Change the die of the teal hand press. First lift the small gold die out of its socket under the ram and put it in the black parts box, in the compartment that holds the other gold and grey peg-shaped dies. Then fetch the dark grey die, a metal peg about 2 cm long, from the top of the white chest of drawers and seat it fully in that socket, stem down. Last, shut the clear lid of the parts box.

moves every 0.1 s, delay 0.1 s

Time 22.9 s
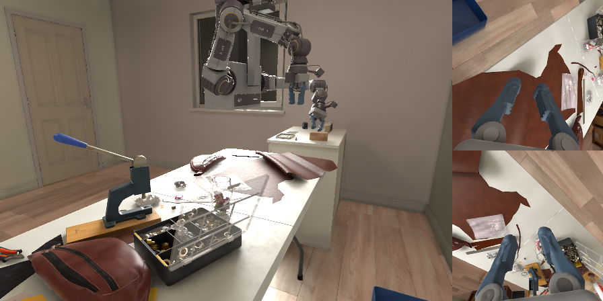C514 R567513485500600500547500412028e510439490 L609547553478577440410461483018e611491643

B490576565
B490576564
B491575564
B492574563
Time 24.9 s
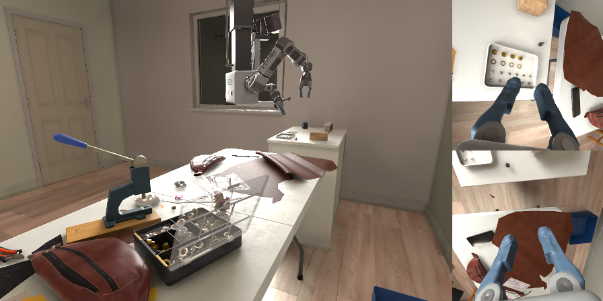C514 R629513678500600500595500470028e585439641 L612547756526577442447461425018e552491822

B498520517
B499516513
B500511509
B500506505
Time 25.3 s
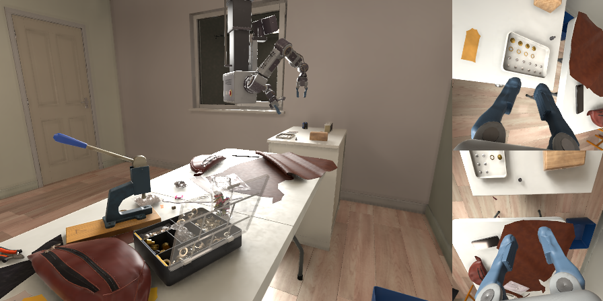C514 R628513692500600500597500475028e586439653 L607547769529577443451461422018e543491832

hold
hold
hold
hold
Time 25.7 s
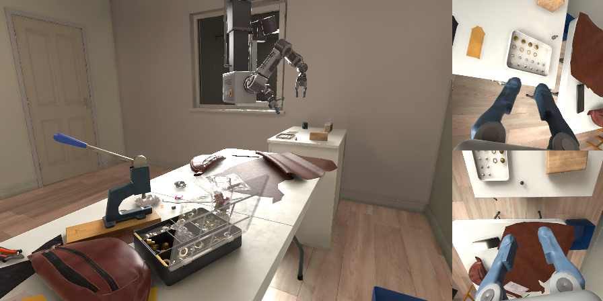C514 R628513694500600500597500476028e586439655 L606547771530577443452461422018e541491833

hold
R502506502 L501500499499498500512
R504514505 L502500498497496500500
R507529510 L503501496494492499500
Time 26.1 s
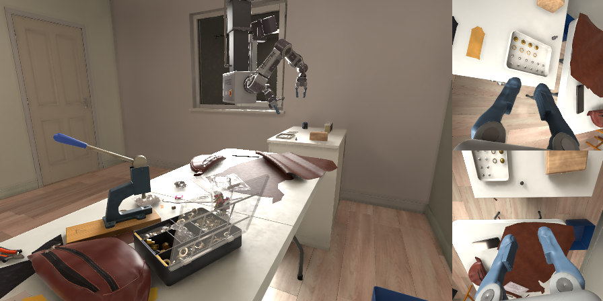C514 R628514695500600500597500476028e586440655 L606547771531576443453460421018e541491833

R509543514 L505501494492488499500
R510555516 L506502492489484499500
R509563517 L506501492487482499500
R505567517 L506501492485482499500
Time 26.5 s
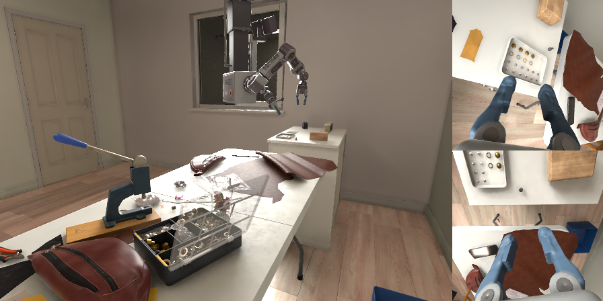C514 R631529699499600500597501476028e593445659 L608547769539570441464453420030e539494834

R501569516 L505500492485482499500
R497569515 L504500492484482498500
R494569513e524542518 L503499493483483498500
R491567511e521543516 L502498493483484498500
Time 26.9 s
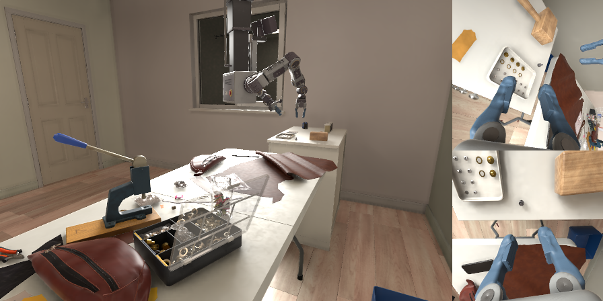C514 R632552704499600500597501476028e603457667 L610548766553559439480439423030e535498835

R490564509e518543515 L501497494482484499500
R491557506e514540513 L500497494482485499500
R494548503500500499500 L498497495481485499500
R496535501 L497496495481486499500
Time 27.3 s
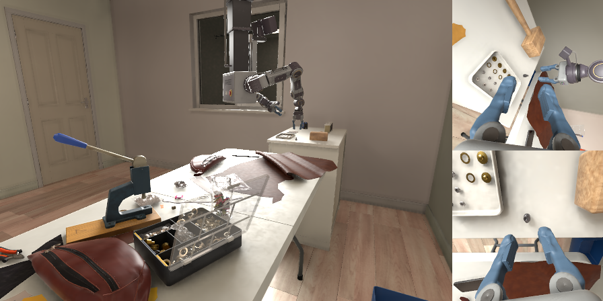C514 R628573707499600500597501476028e609471672 L610547764565546439492425435030e531502835

R498523500 L496495496480486499500
R500512500 L495493496480487498500
L494493497480488498500
L492492498479489498500
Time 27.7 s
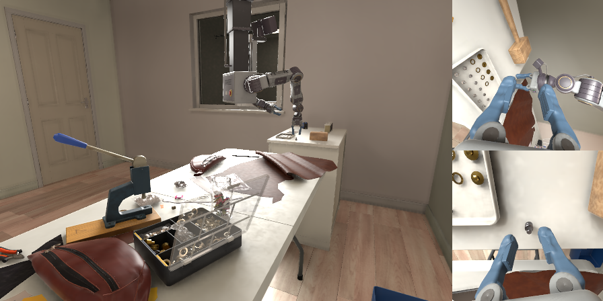C514 R628581707500600500597500476028e611478675 L609545762575531442500412453030e528506835

L491492498479490498500
L490491499478490498500
L489490499479491498500
L488490500479492497500
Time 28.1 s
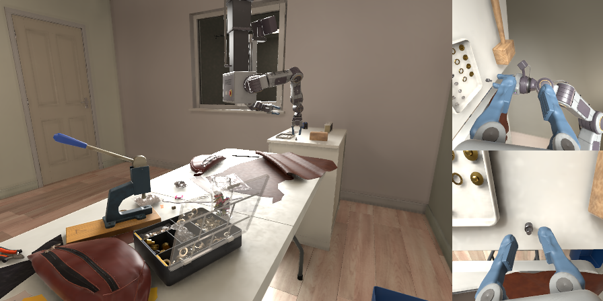C514 R628581707500600500597500476028e611478675 L606542762583515446502403476030e525510835

L488491500481493497500
L491493500485495498500
L494495500490496498500
L497497500
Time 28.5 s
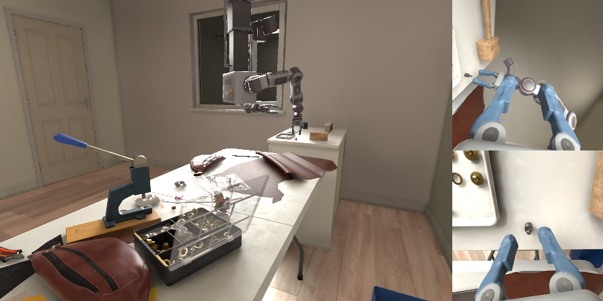C514 R628581707500600500597500476028e611478675 L602539762587502451501400497030e523514834

hold
L500499499499500500500
hold
hold
